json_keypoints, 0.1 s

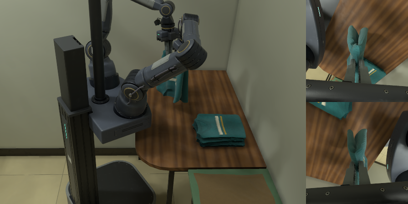R 352 -136 344, 0 17 -99, -100 0 0, 7. L 350 -29 344, 0 -18 -98, 100 0 0, 7. Base. Camera -597 -1361 1163, 45 69 -57, 85 -52 3
{"right": {"points": [351.3, -156.1, 462.5, 365.4, -135.6, 344.4, 338.1, -135.5, 344.3]}, "left": {"points": [350.6, -7.6, 461.8, 363.7, -28.7, 343.6, 336.7, -28.7, 343.7]}, "base": [0.0, 0.0, 0.000]}

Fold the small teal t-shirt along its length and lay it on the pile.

{"right": {"points": [351.2, -156.2, 462.7, 365.0, -135.7, 344.5, 338.4, -135.6, 344.4]}, "left": {"points": [350.6, -7.5, 461.9, 363.4, -28.6, 343.7, 336.9, -28.6, 343.8]}, "base": [0.4, 0.0, -0.003]}
